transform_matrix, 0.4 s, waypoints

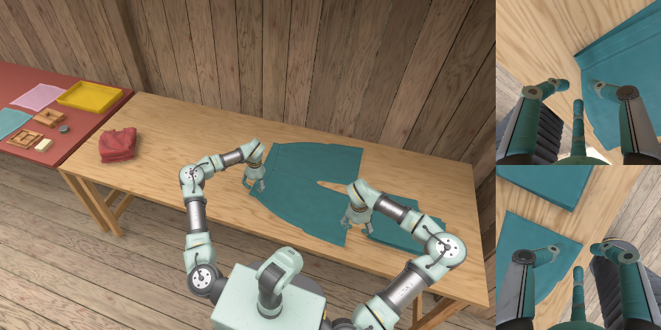R 492 -194 170, 15 -16 -98, -99 6 -16, 42, tips 0 -30 146, 25 15 146, -25 14 146. L 571 268 105, -1 0 -100, 100 -1 -1, 33, tips 0 25 147, 21 -12 146, -21 -12 147. Base. Camera -251 -80 1226, 61 28 -74, 39 -92 -3
right matrix: -0.083 -0.986 0.147 0.492 -0.985 0.059 -0.162 -0.194 0.151 -0.158 -0.976 0.170; gripper: 0.042; thumb: 0.000 -0.030 0.146; index: 0.025 0.015 0.146; middle: -0.025 0.014 0.146
left matrix: 0.006 1.000 -0.005 0.571 1.000 -0.006 -0.002 0.268 -0.002 -0.005 -1.000 0.105; gripper: 0.033; thumb: 0.000 0.025 0.147; index: 0.021 -0.012 0.146; middle: -0.021 -0.012 0.147
base: 0.000 0.000 0.000

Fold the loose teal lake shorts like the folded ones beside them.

right matrix: -0.003 -0.999 0.054 0.486 -0.998 -0.001 -0.065 -0.172 0.065 -0.054 -0.996 0.121; gripper: 0.033; thumb: 0.000 -0.026 0.146; index: 0.022 0.012 0.146; middle: -0.022 0.012 0.146
left matrix: -0.007 1.000 -0.004 0.577 1.000 0.007 0.000 0.277 0.000 -0.004 -1.000 0.082; gripper: 0.034; index: 0.022 -0.012 0.146
